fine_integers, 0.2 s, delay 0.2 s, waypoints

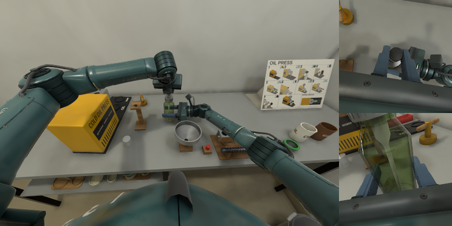R 587 53 60, 12 98 -16, 99 -12 0, 57. L 584 34 200, 61 -2 -79, -3 -100 0, 22. Base. Head 3 43. Camera 111 5 489, 73 4 -68, 6 -100 0
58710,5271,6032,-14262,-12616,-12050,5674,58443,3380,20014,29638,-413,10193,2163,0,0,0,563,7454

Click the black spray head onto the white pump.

58518,5163,5063,-14373,-12706,-11986,4709,58396,3394,17616,29582,-559,10195,27,-61,-33,2,564,7450
